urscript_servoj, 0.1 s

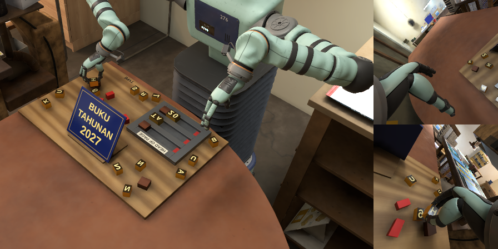R joints 64 79 -74 134 70 -103 144, 436 -290 825, -2 1 -100, 83 -55 -2, 25, tips 13 21 104, 17 59 105, 3 59 105. L joints 81 91 -45 123 110 -96 84, 485 278 1070, 0 0 -100, -100 0 0, 81, tips 13 10 103, 18 -89 104, 3 -90 105. Torso joints 194. Base. Camera 1137 648 1771, -58 -41 -71, -64 76 9
servoj([1.1199, 1.3869, -1.2876, 2.3368, 1.2190, -1.7929, 2.5103]) # right
rq_move(175) # right
set_thumb([0.013, 0.021, 0.104]) # right
set_index([0.017, 0.059, 0.105]) # right
set_middle([0.003, 0.059, 0.105]) # right
servoj([1.4180, 1.5952, -0.7880, 2.1509, 1.9124, -1.6674, 1.4743]) # left
rq_move(0) # left
set_thumb([0.013, 0.010, 0.103]) # left
set_index([0.018, -0.089, 0.104]) # left
set_middle([0.003, -0.090, 0.105]) # left
set_torso([0.194])
set_base([0.000, 0.000, 0.0000])

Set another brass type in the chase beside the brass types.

servoj([1.1750, 1.2436, -1.3146, 2.3712, 1.2757, -1.9258, 2.5812]) # right
rq_move(221) # right
set_thumb([0.014, 0.035, 0.101]) # right
set_index([0.017, 0.050, 0.103]) # right
set_middle([0.004, 0.054, 0.104]) # right
servoj([1.4186, 1.5971, -0.7870, 2.1519, 1.9139, -1.6669, 1.4740]) # left
set_base([0.000, 0.000, -0.0001])
